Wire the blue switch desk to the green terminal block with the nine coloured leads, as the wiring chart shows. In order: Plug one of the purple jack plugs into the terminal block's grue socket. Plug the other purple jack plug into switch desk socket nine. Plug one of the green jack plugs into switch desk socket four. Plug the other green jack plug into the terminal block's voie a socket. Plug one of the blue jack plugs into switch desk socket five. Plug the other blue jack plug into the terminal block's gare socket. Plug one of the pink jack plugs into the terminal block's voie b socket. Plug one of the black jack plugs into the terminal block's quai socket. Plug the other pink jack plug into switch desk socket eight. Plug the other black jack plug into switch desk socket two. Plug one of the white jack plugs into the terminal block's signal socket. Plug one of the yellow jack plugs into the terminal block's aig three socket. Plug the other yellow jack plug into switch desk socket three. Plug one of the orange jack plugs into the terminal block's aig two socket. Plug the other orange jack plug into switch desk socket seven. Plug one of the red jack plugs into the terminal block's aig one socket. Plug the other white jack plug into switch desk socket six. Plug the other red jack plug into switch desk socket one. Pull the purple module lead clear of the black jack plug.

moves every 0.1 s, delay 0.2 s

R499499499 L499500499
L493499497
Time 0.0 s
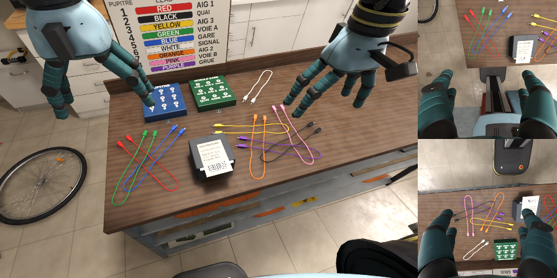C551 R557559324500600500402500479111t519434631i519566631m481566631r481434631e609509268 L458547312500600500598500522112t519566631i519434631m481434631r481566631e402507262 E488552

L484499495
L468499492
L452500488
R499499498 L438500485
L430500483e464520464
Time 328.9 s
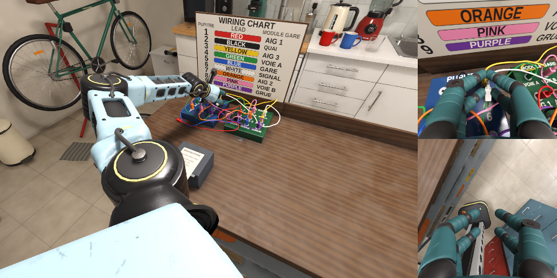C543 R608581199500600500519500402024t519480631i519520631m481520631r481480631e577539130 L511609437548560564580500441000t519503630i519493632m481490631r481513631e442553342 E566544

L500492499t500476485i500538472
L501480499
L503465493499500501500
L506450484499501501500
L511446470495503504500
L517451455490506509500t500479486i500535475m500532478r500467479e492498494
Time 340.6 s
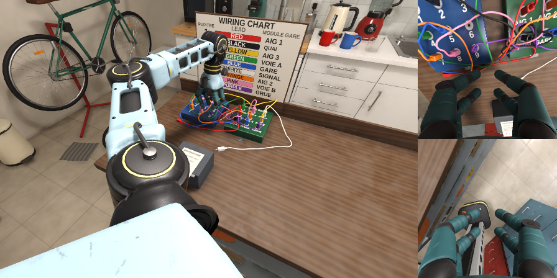C543 R608581199500600500518500402024t519480631i519520631m481520631r481480631e577540130 L501600406494600493578500438022t519519631i519481631m481481631r481519631e457550350 E566544

hold
L505498489501502500500t500501500i500499500m500499500
L511497477501506500500
L520498462502516499500
L527502450502526497500
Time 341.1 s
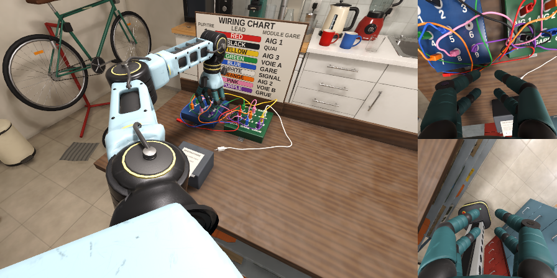C543 R607581199500600500518500402024t519480631i519520631m481520631r481480631e577539130 L501600405495600493578500437023t519519631i519481631m481481631r481520631e456550349 E566544

L530509443502535496500
L529517443502539495500
L524528451501536496500
L518535461500530496500
L511535475499520497500
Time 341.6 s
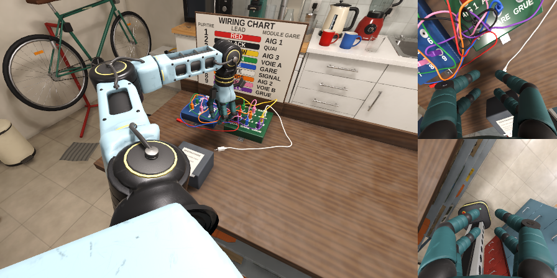C543 R607581199500600500518500402024t519480631i519520631m481520631r481480631e577539130 L511602387496600499550501413024t519520631i519480631m481480631r481520631e449548346 E566544

L506530486
L502520493
L500511497500502499500
hold
hold
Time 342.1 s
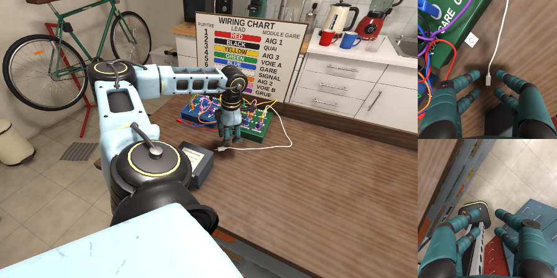C543 R607581199500600500518500402024t519480631i519520631m481520631r481480631e577539130 L517615377500600500524500403024t519520631i519480631m481480631r481520631e448548346 E566544

L500500499
hold
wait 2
L500506499500501500500
L501514499500502500500
L501519499500502500500
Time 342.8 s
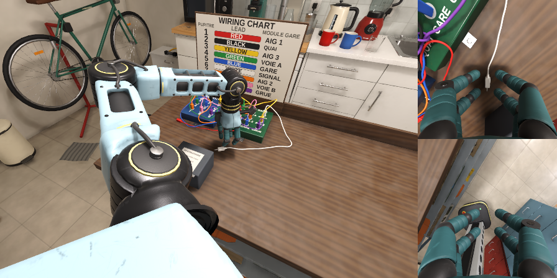C543 R607581199500600500518500402024t519480631i519520631m481520631r481480631e577540130 L517617376500600500523500403024t519520631i519480631m481480631r481520631e448548346 E566544

L501520499
L499518499500501500500
L499514499t500495500i500504500m500504500r500495500
L499510499
L499506499t500495500i500504500m500504500
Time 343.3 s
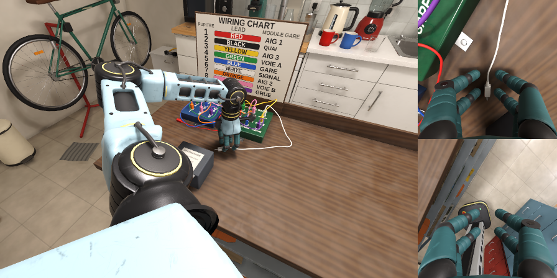C543 R607581199500600500518500402024t519480631i519520631m481520631r481480631e577539130 L517625376500600500521500402024t519520631i519480631m481480631r481520631e450549347 E566544

Lt500495500i500504500m500504500r500495500
Lt500495500i500504500m500504500
Lt500495500i500504500m500504500r500496500
Lt500495500i500504500m500504500r500495500
L500501500t500495500i500504500m500499500r500501500
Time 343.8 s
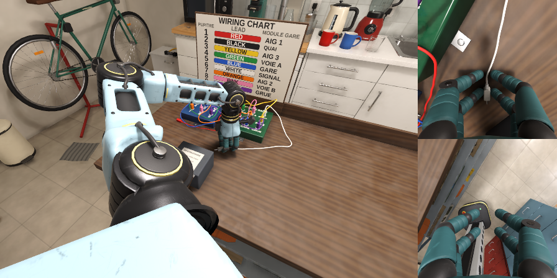C543 R607582199500600500518500402024t519480631i519520631m481520631r481480631e577540130 L517627376500600500521500402009t519512631i519486631m481486631r481513631e450549347 E566544

L500502500t500495500i500504500r500501500
L500503500t500495500i500504501
Lt500495500i500504500
L499503500t500495500i500505500
Lt500495499i500506499
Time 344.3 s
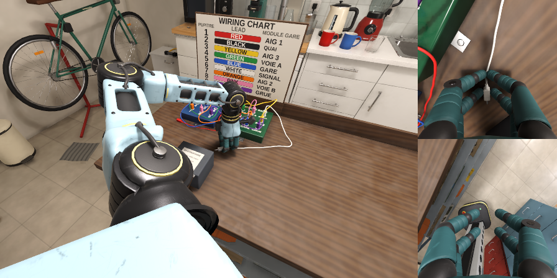C543 R608582199500600500518500402024t519480631i519520631m481520631r481480631e577540130 L517627376500600500521500402000t519506631i519491631m481485631r481513631e450549347 E566544

Li500507499
L499503501500500501500i500508499
L499502500500500502500
L499498500i500505498m500501500r500498499
L499486500499500500500t500487493i500518490m500515494r500484493
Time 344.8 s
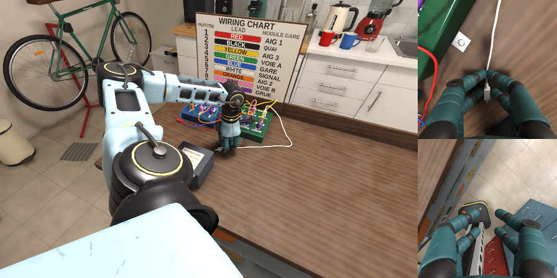C543 R608582199500600500518500402024t519480631i519520631m481520631r481480631e577540131 L518626377500600500521500402000t519505632i519492633m481485631r481513631e450549347 E566544

L498470501500499498500t500478487i500531480m500528485r500472484
L496448505502495493500t500473482i500538471m500535478r500466477e481495490
L494432510503490488500e474496485
L491425522505486482500i500537472m500533478r500467478
L487427534507482478500
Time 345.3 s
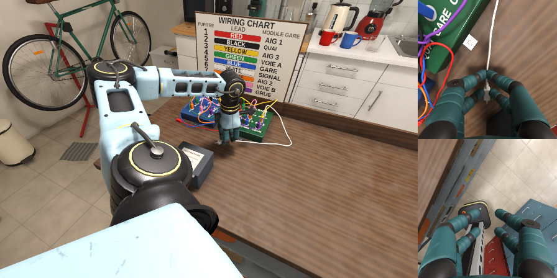C543 R607581199500600500518500402024t519480631i519520631m481520631r481480631e577539130 L517615377504600502524501403000t519503631i519493632m481488630r481510630e447548345 E566544

L484441549510480476500
L484456560512478474500
L489474569515477474500e489504491
L497488573517476474500e496506497
L507498574519477476500e505507505
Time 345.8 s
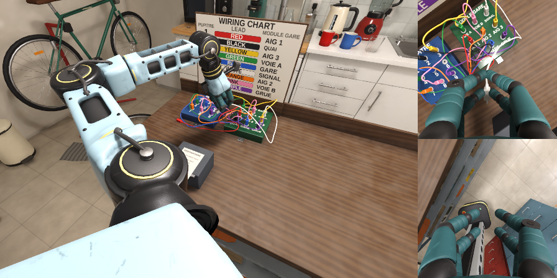C543 R608582199500600500518500402024t519480631i519520631m481520631r481480631e577540130 L513590396533592519549500413000t519503631i519493632m481488630r481510630e436547338 E566544

L513504573520478478500e512507511
L509515568519480481500
L501526560518482484500
L491537543514487489500
L485542526510492493500
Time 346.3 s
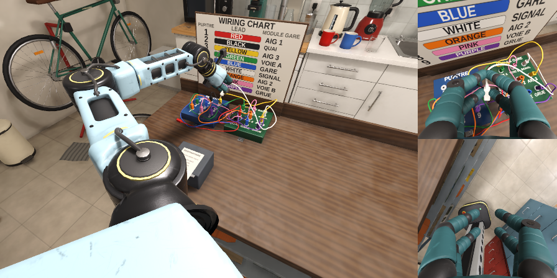C543 R608582199500600500519500402024t519480631i519520631m481520631r481480631e577540130 L516591427548571552574500433000t519503631i519493632m481488630r481510630e439549340 E566544

L485538512
L491530504503498498500
L496520501
L498511499
hold
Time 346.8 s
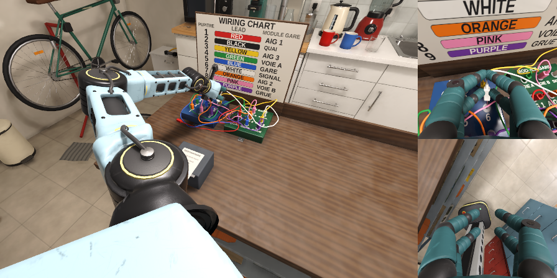C543 R608582199500600500518500402024t519480631i519520631m481520631r481480631e577540130 L512606437548560564580500440000t518502631i519493632m481488630r481510630e442550342 E566544

hold
hold
hold
L499501498
L498503497
L498504496
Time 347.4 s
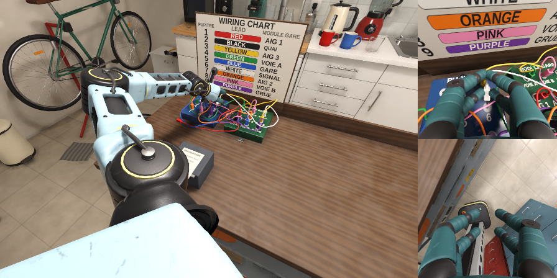C543 R608582199500600500518500402024t519480631i519520631m481520631r481480631e577540130 L512608437548560564580500440000t518502631i519493632m481488630r481510630e443550343 E566544

L498504497
L498503497
L498503497
L498503496
L497502496
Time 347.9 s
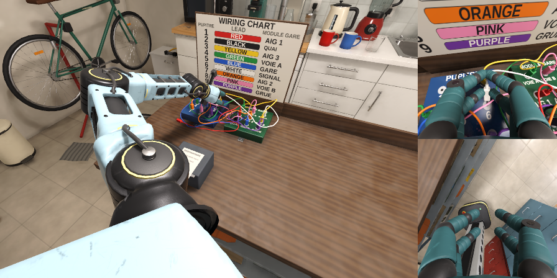C543 R608582199500600500518500402024t519480631i519520631m481520631r481480631e577540130 L511610436548560564580500440000t518502631i519493632m481488630r481510630e443550343 E566544

L495501494
L494500493
L492500491
L491501490
L492503490
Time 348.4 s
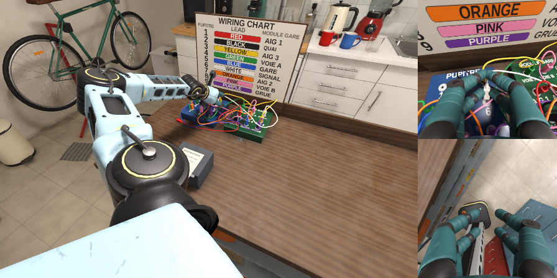C543 R607582199500600500518500402024t519480631i519520631m481520631r481480631e577540130 L510610435548560564580500440000t518502631i519493632m481488630r481510630e441550342 E566544

L494504490
L497505494
L498506497m500532479
hold
hold
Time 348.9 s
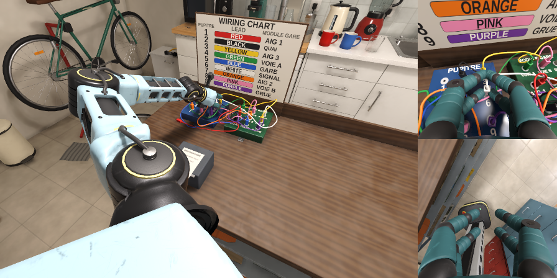C543 R608582199500600500518500402024t519480631i519520631m481520631r481480631e577540130 L508611432548559565580500440000t519502631i519493632m481489630r481509630e439549340 E566544

hold
L498503499
hold
L498504499
L498507499
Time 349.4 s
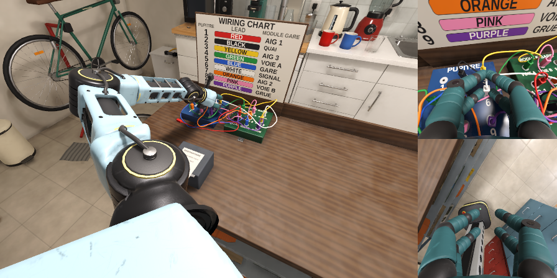C543 R608582199500600500518500402024t519480631i519520631m481520631r481480631e577540130 L508611432548559564580500440000t519502631i519493632m481488630r481509630e439549340 E566544

L498509499
L499511499
L500512501
L500512502
L500511503
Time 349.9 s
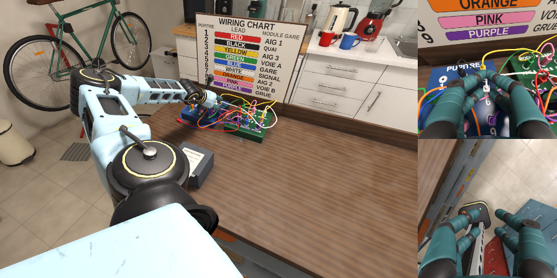C543 R608582199500600500518500402024t519480631i519520631m481520631r481480631e577540131 L508612432548559565580500440000t519502631i519493632m481488630r481509630e439550341 E566544

L501511503
hold
hold
hold
L500506501t500477485i500535474m500532480r500470480
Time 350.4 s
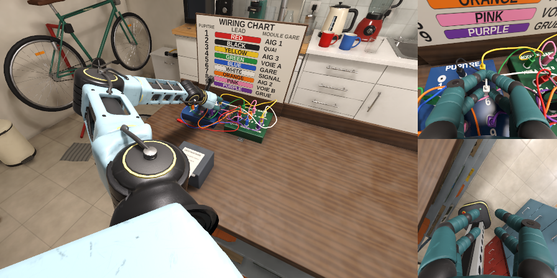C543 R608582199500600500518500402024t519480631i519520631m481520631r481480631e577540132 L509614433548559565580500440000t519502631i519493632m481488630r481509630e441550342 E566544

L499501500t500490492i500521486m500520489r500482490e495504498
L499500499t500508499i500499496m500502498r500501499
L498498498t500516500i500487499m500493501r500511501
L495493493t500517501m500492501r500512501
L489485486t500515501m500492502r500512502
L480474477499502501500t500505501m500493501r500505501
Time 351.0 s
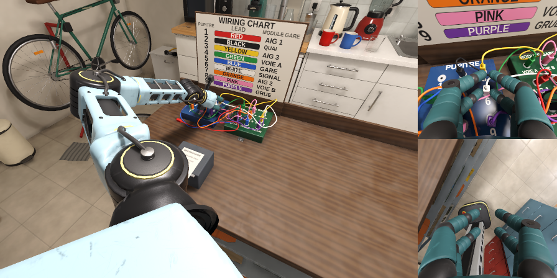C543 R608581199500600500518500402024t519480631i519520631m481520631r481480631e577539130 L508613431548560564580500440003t519510630i519491630m481485630r481512630e439550340 E566544

L471465472496505503500t500499500r500501500
L464463476492513508500i500499500r500498500e476492475
L461467482487521513500m500501500e486502485
L461475489484529517500m500503499
L462483495482533519500
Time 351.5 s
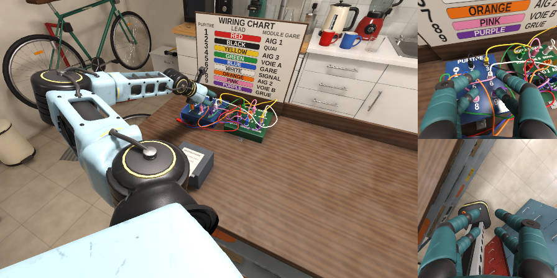C543 R608581199500600500518500402024t519480631i519520631m481520631r481480631e577539130 L497602423548567557576502435024t519520631i519480631m481477632r481522631e430546331 E566544

L462490499484534521500m500502500
L462495499485534523500
L461500498488534525500
L461505497490533527500
L461512497494532528500
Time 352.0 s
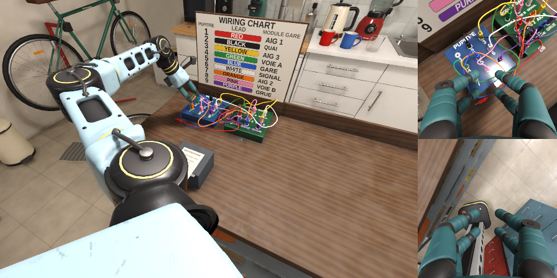C543 R608581199500600500518500402024t519480631i519520631m481520631r481480631e577539130 L481597421541589518538501408024t519520631i519480631m481480631r481520631e434548336 E566544

L461521497496531527500
L466529497498527524500
L474535497500522520500
L483534497501514514500
Re500500499 L491529498e502510501
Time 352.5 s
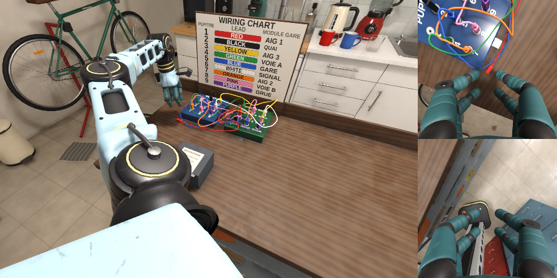C543 R608581199500600500518500402024t519480631i519520631m481520631r481480631e577539130 L464605420510600500494500400024t519520631i519480631m481480631r481520631e446547344 E566544

L496519498500503503500e501510501
L499510499e501508502
Le501504501
hold
hold
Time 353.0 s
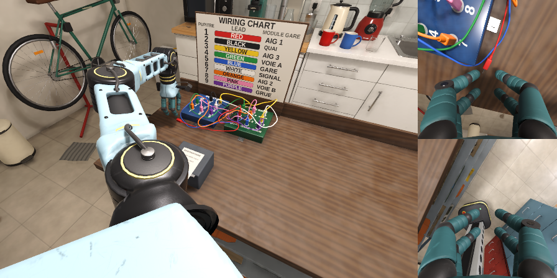C543 R608581199500600500518500402024t519480631i519520631m481520631r481480631e577540130 L461615419500600500485500401024t519520631i519480631m481480631r481520631e447550345 E566544

hold
L499508498500497499500
L499516498500495499500
L499521498500494499500
L499521498500495499500
L499518498
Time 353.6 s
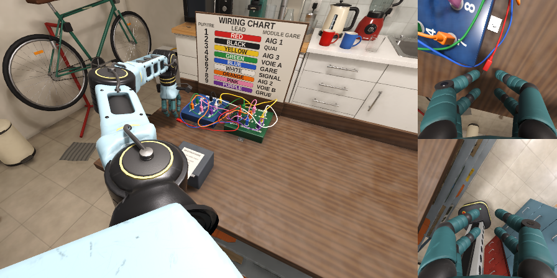C543 R608581199500600500518500402024t519480631i519520631m481520631r481480631e577540130 L461618419501600500487500401024t519520631i519480631m481480631r481520631e447551345 E566544

L499515498t500495500i500504500m500506500r500494500
L499511498
L500507499t500495500i500504500m500506500r500494500
L500504499t500495500i500504500m500506500r500494500
Lt500495500i500504500m500506500r500494500
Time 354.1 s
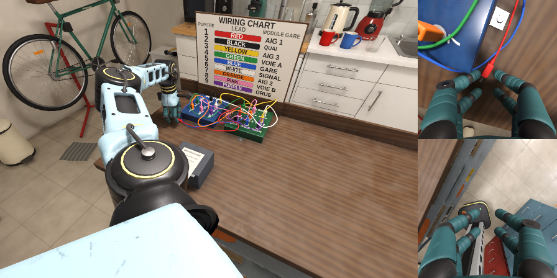C543 R608581199500600500518500402024t519480631i519520631m481520631r481480631e577540130 L461626419501600499492499400018t519517631i519482631m481483631r481516631e448552346 E566544

Lt500495500i500504500m500506500r500494500
Lt500501500i500499500m500506500r500494500
Lt500501500m500506500r500494500
L498501499m500506500r500494500
L491501498500498499500m500506500r500494500
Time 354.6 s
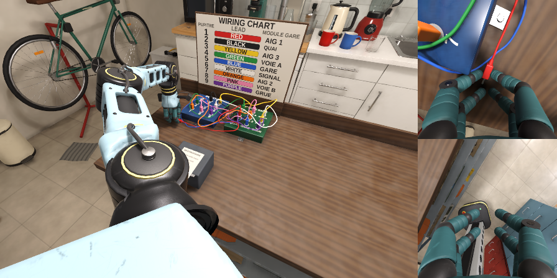C543 R608581199500600500518500402024t519480631i519520631m481520631r481480631e577540130 L461626419501600500492500400012t519512632i519485631m481491631r481509631e449552346 E566544

L481501496500496499500i500501500m500507499r500494499
L472501494500494500500t500495498i500507498m500509496r500492496
L467502493500493500500t500485494i500522491m500522487r500478487
L469502492500493500500t500478488i500532481m500533476r500467476
Re500499500 L473501492500494500500t500477486i500534478m500536472r500464472e487501492
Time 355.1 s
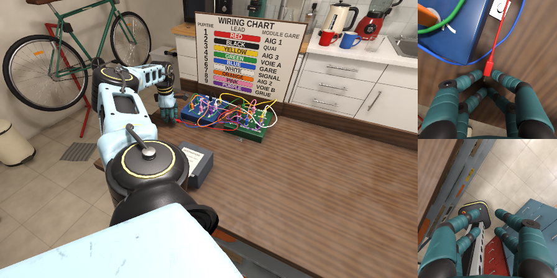C543 R607582199500600500519500402024t519480631i519520631m481520631r481480631e576540130 L456626418501600500495500400011t519512631i519485631m481494632r481505632e446551345 E566544

L482501494t500485491i500525485m500525482r500475482
Lt500500499i500508496m500504495r500497495
Lt500510501i500494500m500487499r500514499
Lt500511502i500492501m500486501r500515501
Lt500510501i500491501
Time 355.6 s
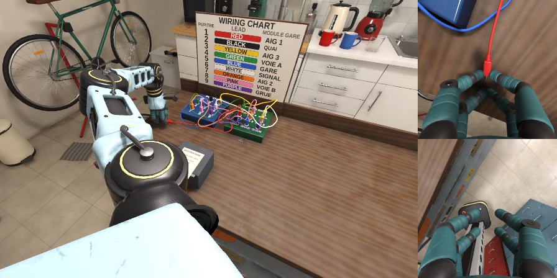C543 R608581199500600500518500402024t519480631i519520631m481520631r481480631e577539130 L447626416501600500502500400007t519510629i519487630m481494631r481505631e442551342 E566544

Lt500505501i500495501m500490501r500510501
Lm500493501r500508501
L499500499t500499500i500500501m500494500
Li500501500r500505501
L500499499m500499500r500501500
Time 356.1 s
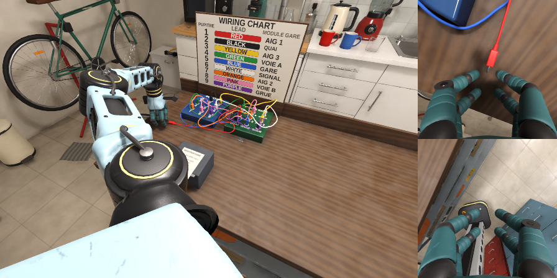C543 R608581199500600500519500402024t519480631i519520631m481520631r481480631e577539130 L447626416501600500503500400027t519522631i519479631m481480631r481520631e442551342 E566544

L505493499t500496499i500507498m500507499r500494499
L512486499t500493498i500511496m500513497r500489497
L520480499t500500501i500499500m500501500r500500501
L525478499500500501500t500503501r500504501
L524481499
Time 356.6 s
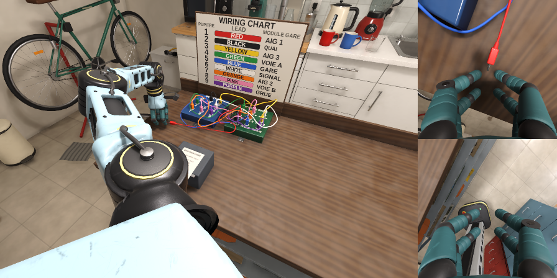C543 R608581199500600500518500402024t519480631i519520631m481520631r481480631e577539130 L448625416501600500502500400017t519517630i519485630m481483630r481517630e442551342 E566544

L520486499m500497501
L513493499
hold
hold
hold
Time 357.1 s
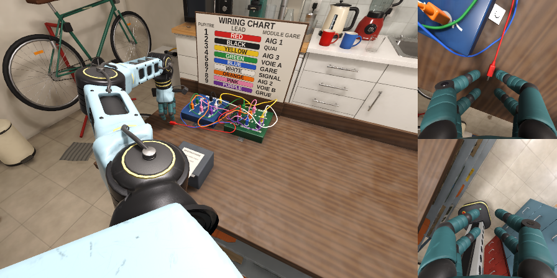C543 R608581199500600500519500402024t519480631i519520631m481520631r481480631e577539130 L457618416500600500502500400024t519520631i519481631m481480631r481520631e442549342 E566544

hold
L497505497500504500500
L494510496500507499500
L492515495500508499500
L492516495500508499500
L495515496
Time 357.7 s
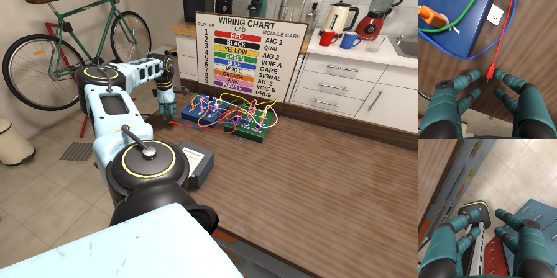C543 R608581199500600500518500402024t519480631i519520631m481520631r481480631e577539130 L457620416500600500499500400024t519520631i519480631m481480631r481520631e442549342 E566544

L497512497t500495500i500504500m500505500r500495500
L499509498
L499506499t500495500i500504500m500505500
Lt500495500i500504500m500505500r500495500
Lt500495500i500504500m500505500r500495500
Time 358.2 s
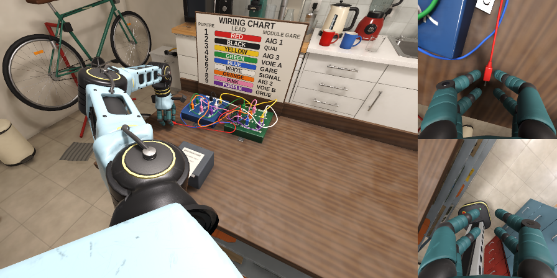C543 R608581199500600500518500402024t519480631i519520631m481520631r481480631e577539130 L455626415501600500492500400018t519517631i519483631m481483631r481517631e442550342 E566544

Lt500495500i500504500m500505500
L499501497t500499500i500499500m500505500r500495500
L498501490500497500500i500499500m500505500r500495500
L497501481500495500500m500505500r500495500
L496500475500493500500m500505500r500496500e477496483
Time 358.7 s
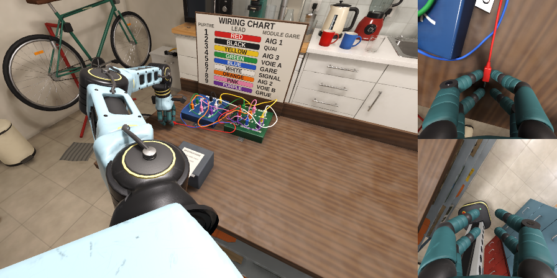C543 R608581199500600500518500402024t519480631i519520631m481520631r481480631e577539130 L455626415501600500492500400010t519512631i519485631m481489631r481511631e442550342 E566544

L496500474500493499500t500506500i500499500m500491500r500509500e477497481
L497500482t500511500i500495500m500485500r500514500
L498500490t500509500m500483499r500514500
L499500496499499500500i500497500m500487499r500511500
Lm500495500r500508500
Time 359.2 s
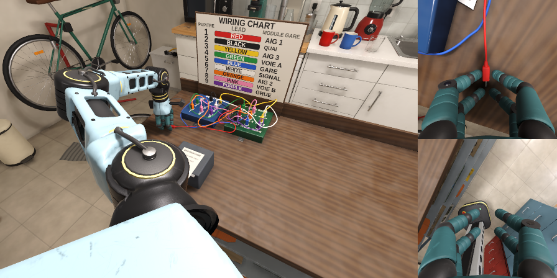C543 R608581199500600500518500402024t519480631i519520631m481520631r481480631e577539130 L454626407501600501500501400018t519517631i519483631m481486631r481513631e434548336 E566544

Lm500502501
Lt500498499i500504498m500504499r500496499
Lt500493498i500511496m500510497r500487497
Lt500488496i500517493m500516494r500480494
Li500515494m500515495r500483494
